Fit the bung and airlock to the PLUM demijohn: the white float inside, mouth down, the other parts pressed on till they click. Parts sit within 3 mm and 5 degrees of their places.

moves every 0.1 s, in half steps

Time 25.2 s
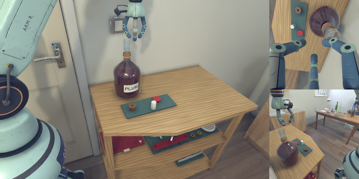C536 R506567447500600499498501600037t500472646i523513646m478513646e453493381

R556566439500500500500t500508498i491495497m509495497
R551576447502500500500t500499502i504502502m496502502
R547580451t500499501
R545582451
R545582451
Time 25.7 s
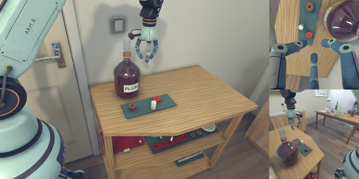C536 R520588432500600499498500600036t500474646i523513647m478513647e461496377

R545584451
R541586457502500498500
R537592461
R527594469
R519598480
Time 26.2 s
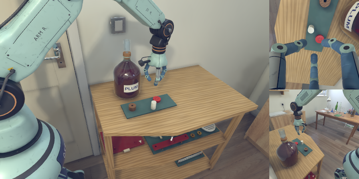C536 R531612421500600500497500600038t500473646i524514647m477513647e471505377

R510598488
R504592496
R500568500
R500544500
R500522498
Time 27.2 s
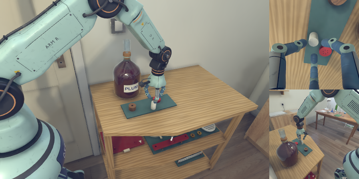C536 R532637419500600500497500600038t500473646i524514647m477513647e479516381

R498536496t500504499i494497498m506497498
R500532498t500499500i499500500m501500500
R500520500t500503499i496498499m504498499
Rt500500501i501500501m498501501
hold
Rt500504501i497498501m503498501
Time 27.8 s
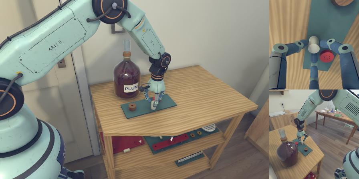C536 R532642419500600500497500600032t500475647i521512646m479512646e481520382

Rt500510500m508495500
Rt500506500i495497500m504497500
Rt500503500i495497500m502499500
Rt500503498i495497498m504497498
Rt500507496i492495495m509495495
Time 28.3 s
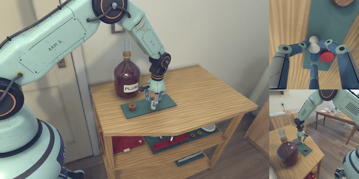C536 R532642419500600500497500600024t500481647i517510648m483510647e481520382

hold
hold
Rt500506498i493496497
hold
hold
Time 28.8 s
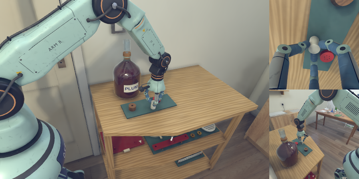C536 R532642419500600500497500600022t500481646i517510646m484509646e481520382

R500482500
R498460500
R496434504
R494416508
R488402514
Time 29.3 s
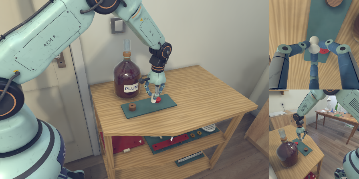C536 R531629419500600500498500600022t500481647i517510646m484509646e477512380

R480400518t500507497i491495496m509495496
R479400523t500508496i490494495m510494495
R479402525t500509496i489494495m511494495
R477402527
R477400527
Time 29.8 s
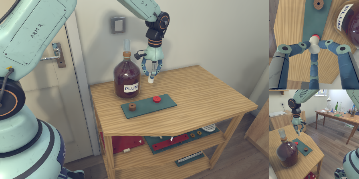C536 R525601426500600500498500600021t500482646i517510646m484509646e466499376

R477402527498500500500m511493495
R477402527
R473404531
R467408537
R459416545
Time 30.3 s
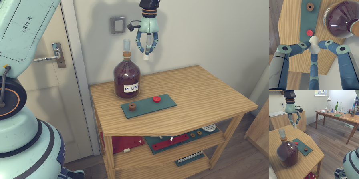C536 R518574434501600500498500600021t500482646i516510646m484509646e457492375

R453426553
R446440561
R440454568
R438470570
R442484563
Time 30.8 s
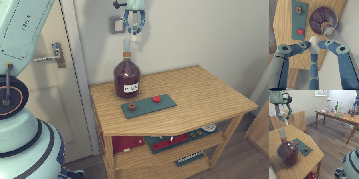C536 R502558451500600499498501600021t500482646i516510646m484509646e451493382

R453494549
R469498533t500505498i494495497m509496496
R484500516
hold
hold
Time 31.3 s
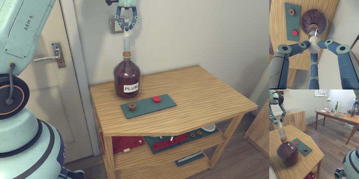C536 R495558459500600500498500600022t500481646i517510646m484510646e449494386

R502500500
R502502500
R502514498502500498500
R502528496
R500540496502500498500
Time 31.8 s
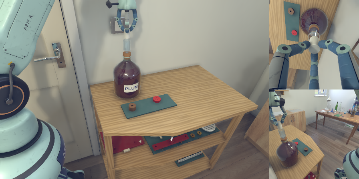C536 R495561458501600500498500600022t500481646i517509646m484510646e449494385

R500546498
R500542500
R500532500
R500516498
hold
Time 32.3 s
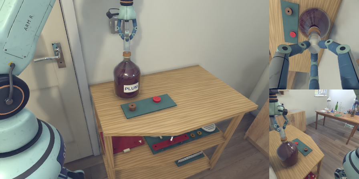C536 R495570458501600501498499600022t500481646i517509646m484510646e449494385

R500500500
hold
Rt500505498i494497498m506496497
Rt500502499i498499499m502499499
Rt500499500i501501500m499501500
Rt500497500i503502500m497502500
Rt500495500i504502500m496502500
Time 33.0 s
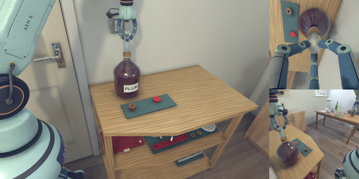C536 R495570458501600501498499600026t500480647i518510646m482511647e449494385

Rt500493500i507504500m494503500
Ri504502500
hold
hold
hold
R500498500
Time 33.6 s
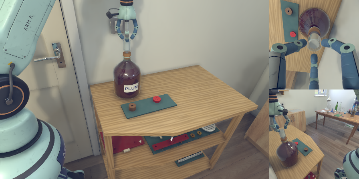C536 R495570458501600501498499600038t500473647i524513646m476514647e449494385

R500482500
R504466498t500494500i505503500m495503500
R526458487t500491500i508505500m492505500
R551464475m493504500
R571494464
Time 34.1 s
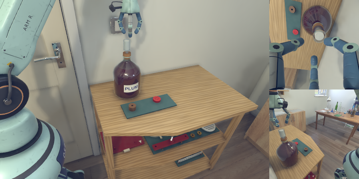C536 R501562455502600501498499600053t500465647i530517646m470517647e451494384

R577532460
R569562464
R559580471500500500500
R547588475
R543592477
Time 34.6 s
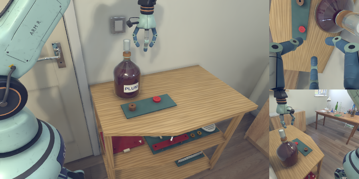C536 R518579446501600501498499600057t500464647i532518646m469518647e460499383

R541594479
R540594481500500500500
R539594479
R539594479
R539592479
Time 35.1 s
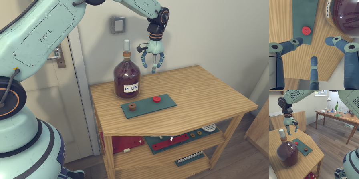C536 R530605440500600501498499600057t500464647i532518646m469518647e470510386

R538592481
R534596483
R530598485500500500500
R520594490
R512588492
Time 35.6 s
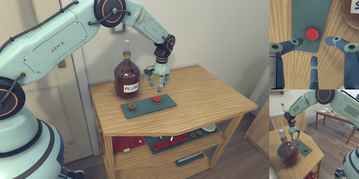C536 R538632436499600500498500600057t500464647i532518646m469518647e480526389

R506564496
R502542500
R500522500
hold
hold
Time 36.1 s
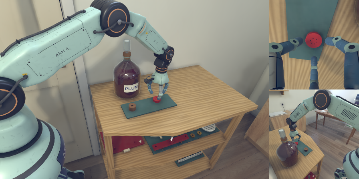C536 R539642436500600501498499600057t500464647i532518646m469518647e483532390

hold
R498518498498500500500
R496534498t500501500i499500500m501499500
R498540500t500506499i493496499m507496498
R500534500t500501500i499500500m501499500
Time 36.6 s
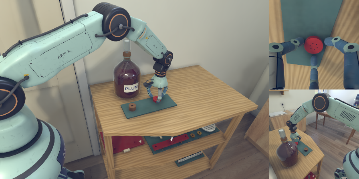C536 R539649435500600500498500600050t500467646i528517646m472516646e483536391

R500520498i500500501
R500506500i502501501m498501501
hold
Rt500506500i496498500m503498501
Rt500511500i496498500
Rt500505500i496498500m504498500
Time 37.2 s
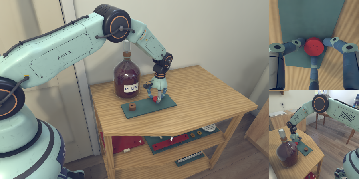C536 R539650435500600500498500600045t500471647i527516647m473515647e484537391

Rt500502500i496497500m505498500
R498504498t500505498i493495498m507496498
Rt500517493i481488491m520489491
Rt500526488i471483483m531482482
Rt500527487i468481480m533481480
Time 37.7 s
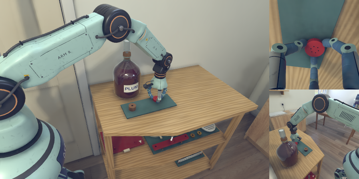C536 R539650435500600500498500600039t500474646i524515646m475514646e484537391

Rt500525487m532482481
hold
Rt500525488
Rt500524488
hold
R500500500
R500486500
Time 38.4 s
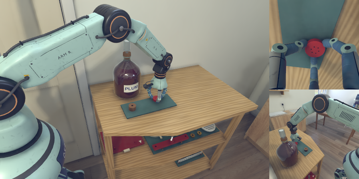C536 R539650435500600500498500600039t500475645i524515646m475514646e484537391

R500464500
R498436502
R494416504
R486406508
R476402513
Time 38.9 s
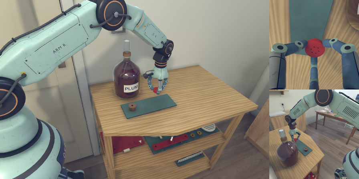C536 R537632436500600500498500600039t500475645i524515646m475514646e480525389

R468404517
R464404519
R464408519
R463406521
R462406519i469480480m532483481
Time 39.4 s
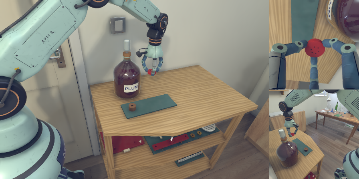C536 R528606441501600500498500600039t500475645i524515646m475514646e469509386

R465408521
R465406521
R463408521
R463408521
R459410523
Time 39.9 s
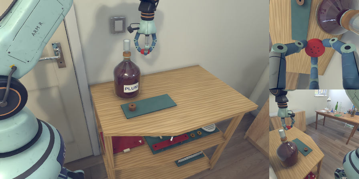C536 R518582446501600500498500600039t500475645i525515646m476515646e460500384

R449418527
R439430534
R431452538
R429470538
R445486529
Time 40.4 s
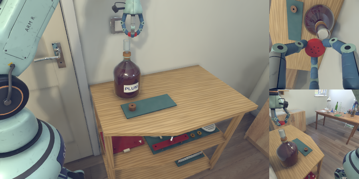C536 R500563456500600500498500600039t500475645i525515646m476515646e451495385

R464496519
R482500508500500500500
R494500502
hold
hold
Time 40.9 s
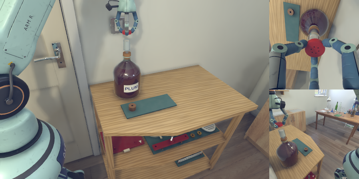C536 R495562458500600500498500600039t500475645i525514646m476515646e449494385

R502512498502500502500
R502522498
R502530496502500504500t500524489i468481480
R500536496504500504500
R500536496
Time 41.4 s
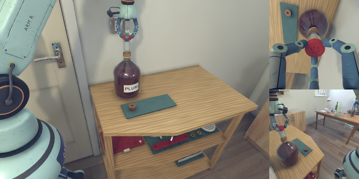C536 R495570458498600502498498600039t500475646i525514646m476515646e450494385

R500528498
R500522500
R500520500
R500516500
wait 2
R500504500i467483480m530483483
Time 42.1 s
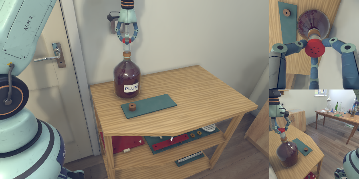C536 R495573458498600503498497600038t500475646i525514646m476514645e450494385

R500494500
R502494500
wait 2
R500498500t500513495i482490492m517491493
R500500500t500499500i499500500m501500500
Rt500498500i502501500m498501500
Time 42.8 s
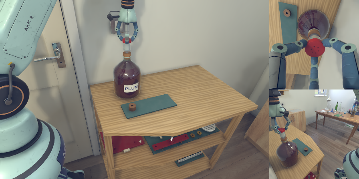C536 R495573458498600502498498600040t500474646i525515646m475515646e450494385

R500498500t500496500i503502500m497502500
R500486500t500492500i505503500m494503500
R500470500t500496500i502501500m498501500
R496452494t500487500i510506500m489506500
R490442482t500487500i510506500m490506500
